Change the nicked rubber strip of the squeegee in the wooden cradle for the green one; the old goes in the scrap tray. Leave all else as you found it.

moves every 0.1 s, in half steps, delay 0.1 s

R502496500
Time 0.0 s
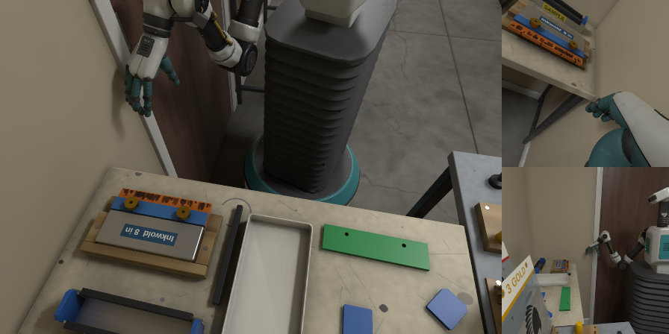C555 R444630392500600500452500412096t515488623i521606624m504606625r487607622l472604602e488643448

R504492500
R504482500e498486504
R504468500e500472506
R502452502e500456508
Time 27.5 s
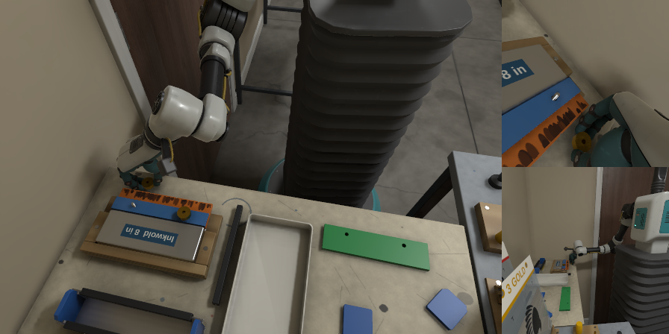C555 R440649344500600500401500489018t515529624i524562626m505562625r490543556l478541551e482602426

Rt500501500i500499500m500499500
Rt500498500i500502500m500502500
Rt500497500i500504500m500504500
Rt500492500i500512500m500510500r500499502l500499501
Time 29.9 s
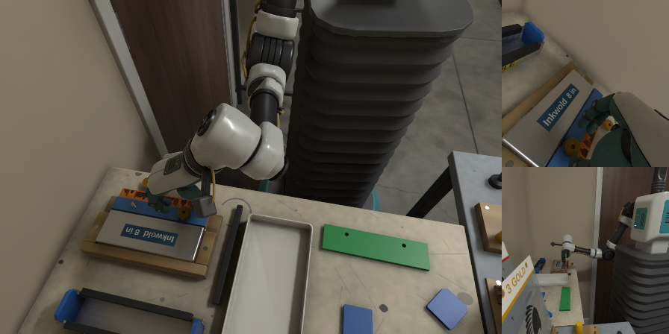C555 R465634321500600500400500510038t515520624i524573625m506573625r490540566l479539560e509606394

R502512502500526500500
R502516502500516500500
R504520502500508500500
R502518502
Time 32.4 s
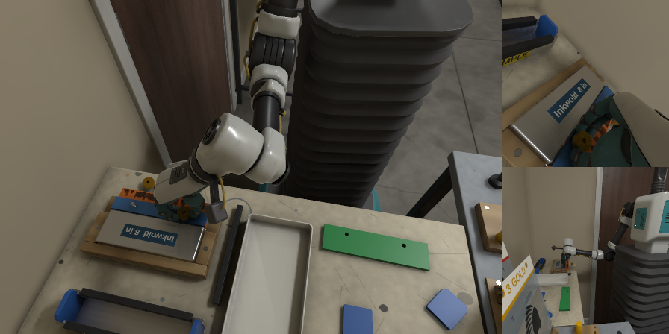C555 R465639320501600500400501492019t516530624i523564625m506564625r490540564l479539557e510607397

R502496500500402502500t501522492i499489497m500489496r500500497
R502496500500412502500t501525490i498488496m500487495l500500498
R502496500500428500500t502526490i498488496r499500497l500500498
R502496500498456500500t502529488i498487495m499485493l500500498
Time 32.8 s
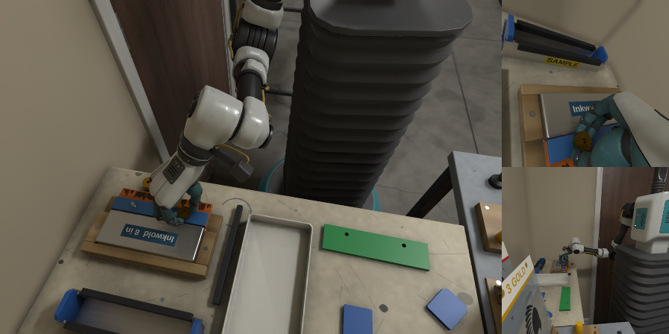C555 R465639321500600500424500434018t516530624i523563625m507564625r491540561l479539555e500609413

Rt502530488i498486495r500501497l500501498
hold
Rt501523492i498490497m500488495r500501498l500501498
Rt500521493i499491497m500489496r499501499l500501499
Rt500511497i499495499m500494498r500500499
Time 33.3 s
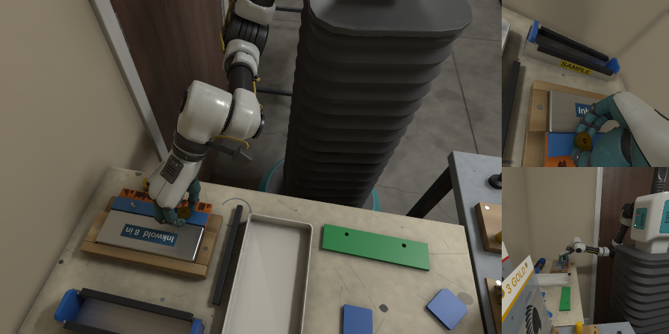C555 R465639321500600500434500425018t516531624i524563625m506564625r490541557l479540552e495607417

Rt500501500i500499500m499500500r500500501l500499501
Rt500498500i500502500m500502500l500499501
Rt501497500i500504500m500504500
Rt500491499i500509499m500509499r500500502l501500502
Ri500508500r500498503l500500503
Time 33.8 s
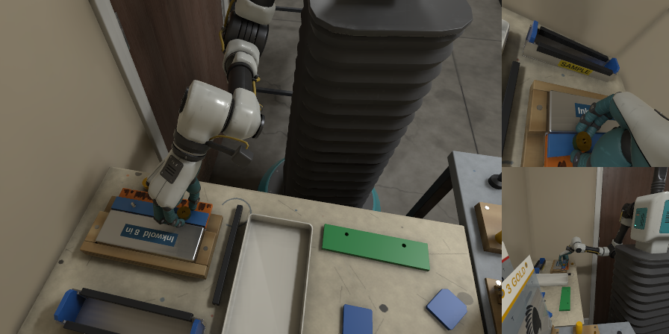C555 R465639321500600499434499425023t516528625i524565625m506566626r490541558l478540552e495607417

Rt499495500i500505500m500504500r500499506
Rl500500502
R498498494l501500502
R492498484r500500502
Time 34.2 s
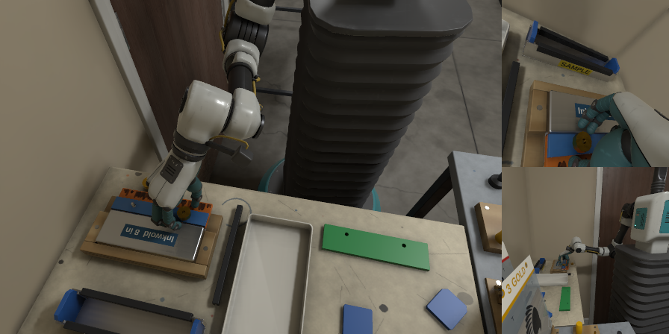C555 R465639320500600499434499425038t515520624i524573625m506573625r490540563l478540555e495607417

R484496482r500500502l500500502
R476496496
R470496500l500500502
R468498493t499505499
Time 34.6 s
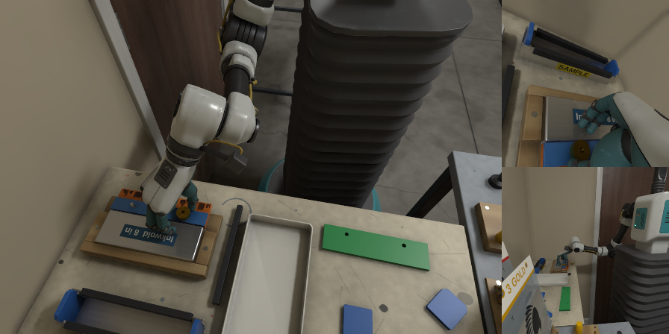C555 R463639318500600500434500425042t516516625i524573625m506573625r490540566l478540558e493606415

R472498478500500500500t498508499
R483498464t499512499
R503496456t503515499
R531496452t508515499
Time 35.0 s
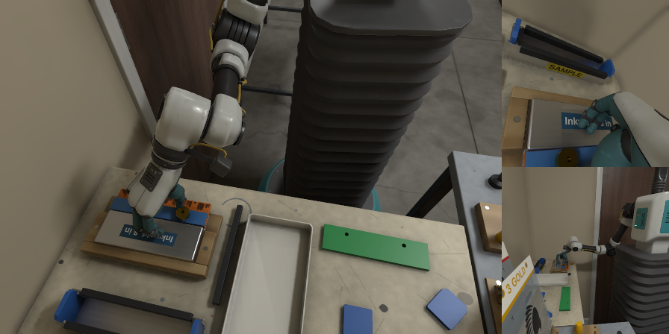C555 R457639316500600500434500425045t508513624i524573625m506573625r490540566l478540559e490604412

R550496471t510510500
R558500507t509503501
R537496537t501496501
R505498548t498493501
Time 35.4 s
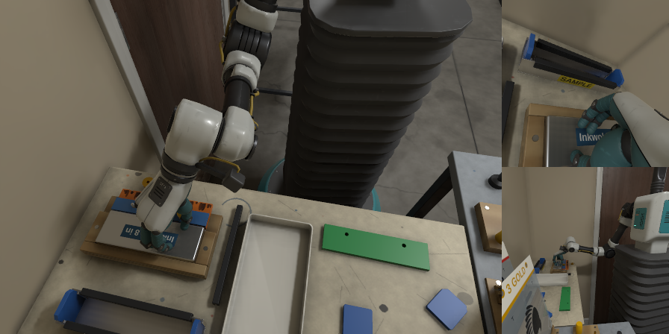C555 R464639310500600500434500425030t517528624i524573625m506573625r490540566l478540559e497606407

R479496540
R468498525t498496500
R466498509
R466498493t493502499
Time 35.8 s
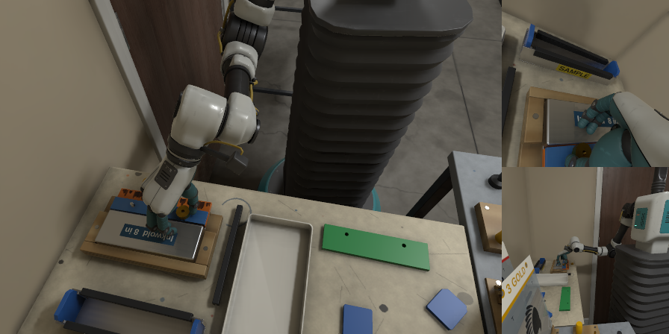C555 R463639318500600499434500425040t520518625i524573625m506573625r490540566l478540559e493606414

R470498478t493508499
R481496464t495512499
R501496456t500515499
R529494452t506515499
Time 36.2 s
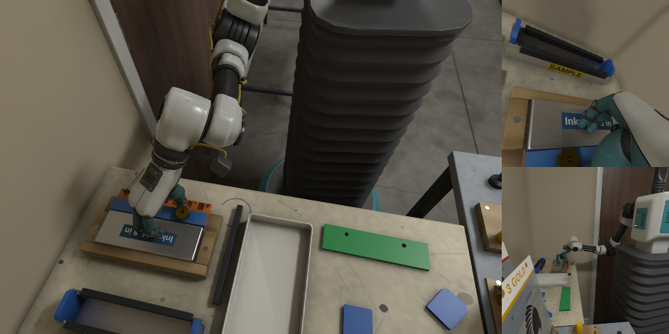C555 R457639316500600500434500425046t508512624i524573625m506573625r490540566l478540559e490604412

R550496471t509510500
R558498505t510503501
R539498535t505497501
R505496546t501494501
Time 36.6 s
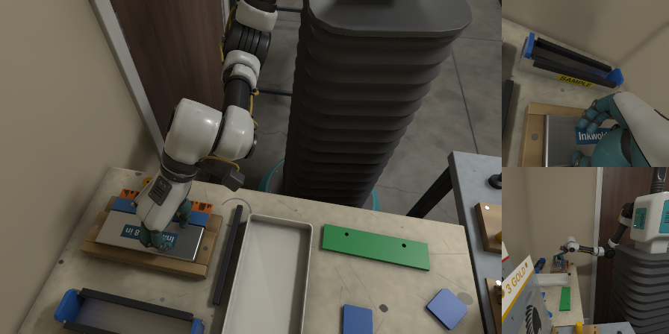C555 R464639311500600500434500425031t514528623i524573625m506573625r490540566l478540559e497607407

R479496540
R468496525t498496500
R466498509t495498500
R466498493
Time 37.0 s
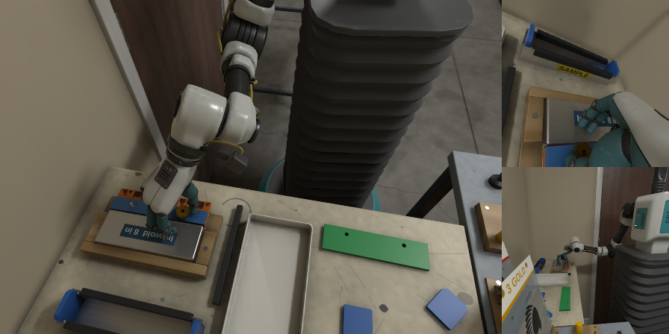C555 R463639318500600499434500425040t520518625i524573625m506573625r490540566l478540559e493606415

R472498476t493507499
R483496464t496510499
R503496454t501512499
R529494450t506513499
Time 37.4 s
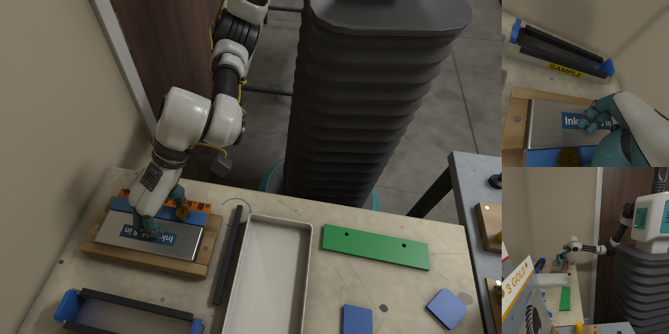C555 R457639316500600500434500425045t508513624i524573625m506573625r490540566l478540559e490604412

R549494469t510510500
R558498505t511503501
R539498535t507498501
R505496544t501495501
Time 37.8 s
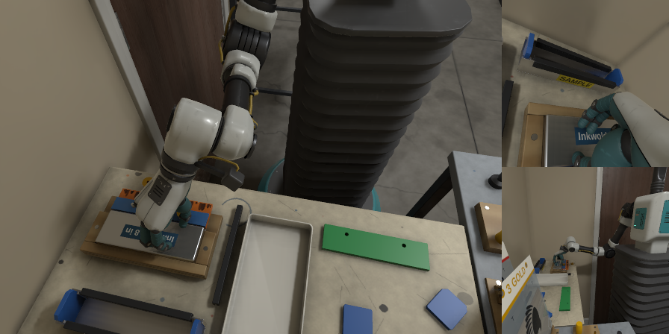C555 R464639311500600500434500425031t515527623i524573625m506573625r490540566l478540559e497606407

R479496538t499495501
R468498525t498495500
R466498509t496498500
R466498493t492502499
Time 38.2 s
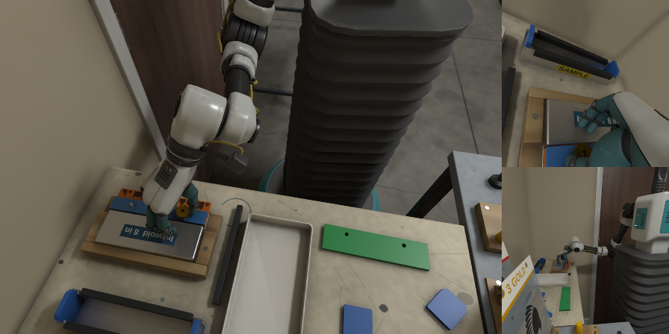C555 R463639318500600499434500425040t521518625i524573625m506573625r490540566l478540559e493606414

R470498478t492507499
R481496464t495511499
R503496456t500514499
R529494452t505514499
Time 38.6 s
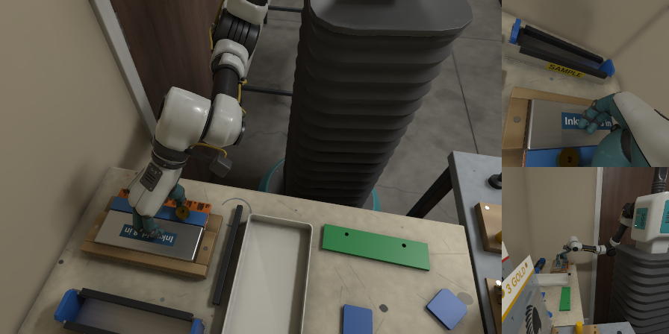C555 R457639316500600500434500425046t508512624i524573625m506573625r490540566l478540559e490604412

R549494469t509511500
R558498505t511503501
R541498535t508498501
R507496544t502495501
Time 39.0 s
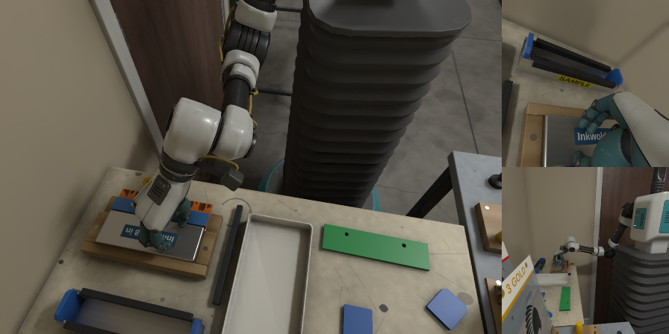C555 R464639311500600500434500425030t514528623i524573625m506573625r490540566l478540559e497606407

R479496538t499494501
R468498525t497494501
R466498509
R466498493t493501499
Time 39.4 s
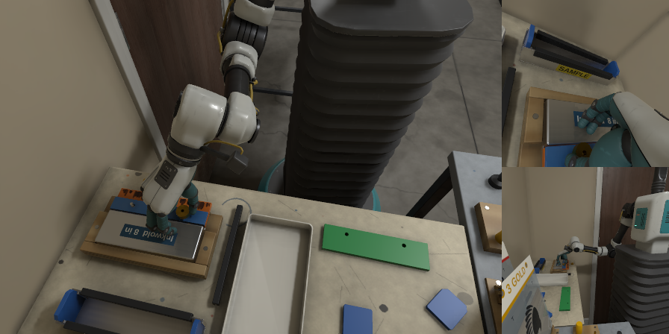C555 R463639318500600499434500425040t521518625i524573625m506573625r490540566l478540559e493606414

R470498478t493507499
R481496464t495511499
R503496454t500514499
R531494450t505514499
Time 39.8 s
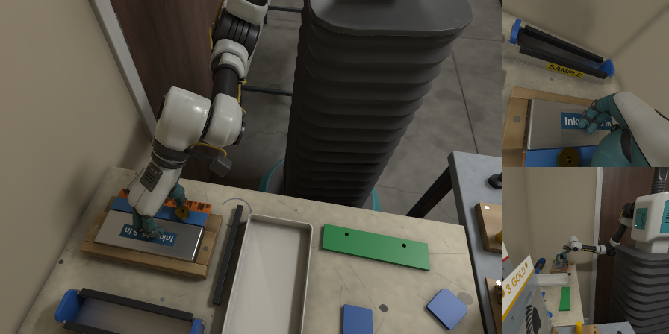C555 R457639316500600500434500425046t508512624i524573625m506573625r490540566l478540559e489604412

R551494469t509511499
R558498505t511503500
R539498535t507497501
R507496546t502494501
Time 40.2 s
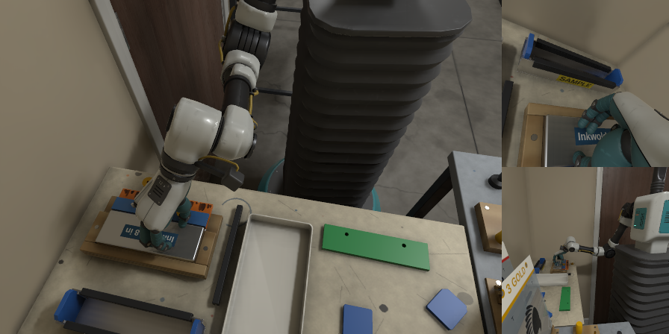C555 R464639311500600500434500425030t514528623i524573625m506573625r490540566l478540559e497606407

R479496540t499494501
R468498525t498495501
R466498509t496498501
R466498493t493502500
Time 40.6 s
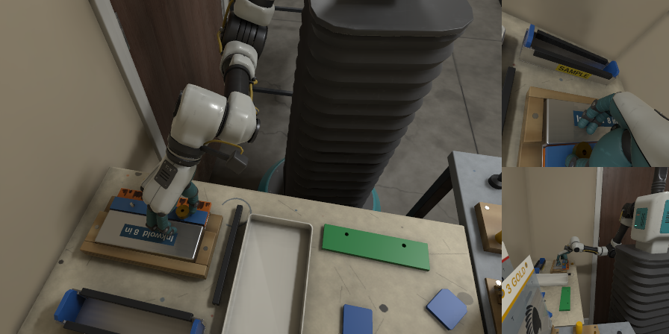C555 R463639318500600499434500425040t520518625i524573625m506573625r490540566l478540559e493606415

R472498476t493507499
R483496462t496510499
R503496454t501513499
R529494452t506513499
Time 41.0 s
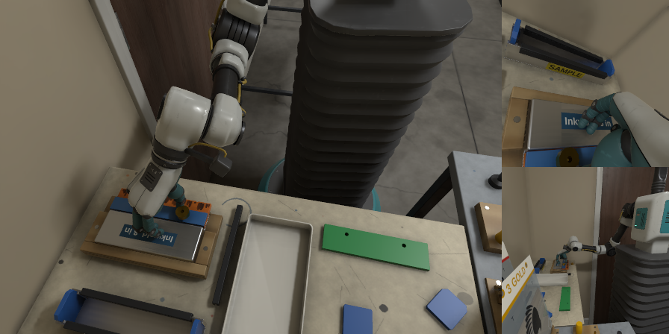C555 R457639316500600500434500425045t507513624i524573625m506573625r490540566l478540559e490604412

R549496469t510511500
R558498505t511503501
R543498541t508497501
R515494562t502495501
